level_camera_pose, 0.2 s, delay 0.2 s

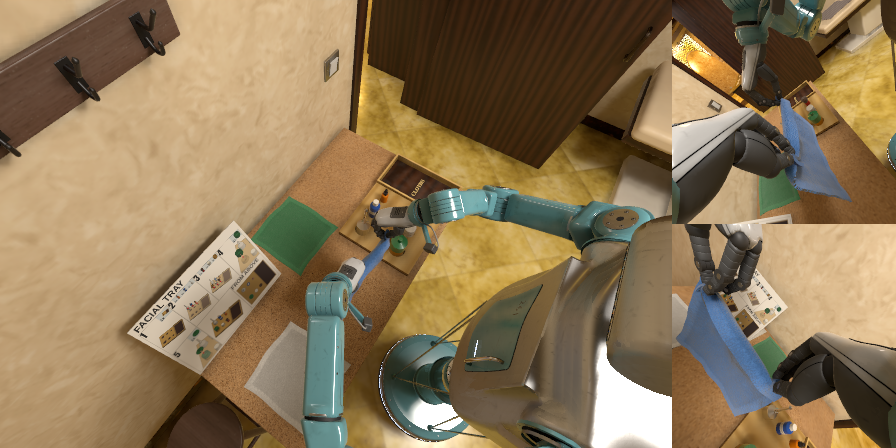R 146 835 404, 0 100 0, -93 0 37, 0, tips 13 41 123, 22 54 125, 7 58 126. L 48 819 258, 0 100 0, -40 0 -92, 0, tips 14 -46 122, 21 -56 126, 2 -53 124. Base. Camera 1223, 1 89 46, 100 -1 0
R537709351500600500407500537000t500500500i500500500m500500500 L512705315500600500460500408000t500500500i500500500m500500500 B500500500

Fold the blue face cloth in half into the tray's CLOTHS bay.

R537713351500600500407500537000t507534481i498477488m498485492 L512709315t506470482i498526486m503511494
